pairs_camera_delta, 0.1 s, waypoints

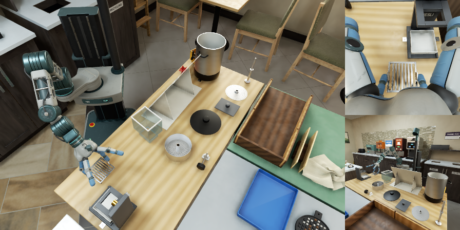R -326 248 1063, 56 76 33, -83 52 20, 160, tips 0 -122 140, 122 0 139, 0 78 157, -78 0 157. Base. Camera 1862, 1 -62 -78

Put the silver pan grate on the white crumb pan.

position x=+10 y=+31 z=-41 rotation rx=-0.8 ry=+0.2 rz=+0.1 thumb thumb_x=+0 thumb_y=+0 thumb_z=+0 index index_x=+0 index_y=+0 index_z=+0 middle middle_x=+0 middle_y=-11 middle_z=+2 ring ring_x=+12 ring_y=+0 ring_z=+2 | base forward=+0 left=+0 turn_left=+0.0
